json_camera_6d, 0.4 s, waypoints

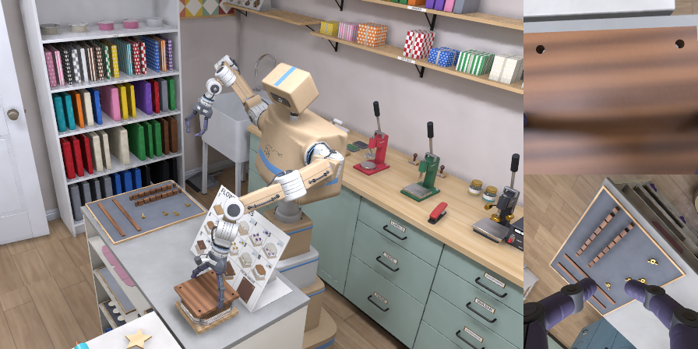R -321 -197 2100, -45 84 31, 88 47 0, 25, tips 0 -21 146, 0 21 147. L -187 394 1521, -32 91 25, -61 -40 68, 126, tips 0 86 139, 0 -84 140. Base. Camera 2031, 5 -88 -48
{"right": {"position": [-0.321, -0.197, 2.100], "rotation": [0.150, -0.270, 0.951, 0.881, 0.474, -0.005], "gripper": 0.025, "thumb": [0.000, -0.021, 0.146], "index": [0.000, 0.021, 0.147]}, "left": {"position": [-0.187, 0.394, 1.521], "rotation": [-0.724, -0.060, -0.687, -0.613, -0.400, 0.681], "gripper": 0.126, "thumb": [0.000, 0.086, 0.139], "index": [0.000, -0.084, 0.140]}, "base": [0.000, 0.000, 0.000]}

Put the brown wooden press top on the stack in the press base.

{"right": {"position": [-0.322, -0.197, 2.100], "rotation": [0.148, -0.272, 0.951, 0.881, 0.472, -0.003], "gripper": 0.026, "thumb": [0.000, -0.021, 0.146], "index": [0.000, 0.021, 0.147]}, "left": {"position": [-0.187, 0.391, 1.522], "rotation": [-0.724, -0.061, -0.687, -0.614, -0.399, 0.681], "gripper": 0.126, "thumb": [0.000, 0.061, 0.148], "index": [0.000, -0.046, 0.151]}, "base": [0.000, 0.000, 0.001]}
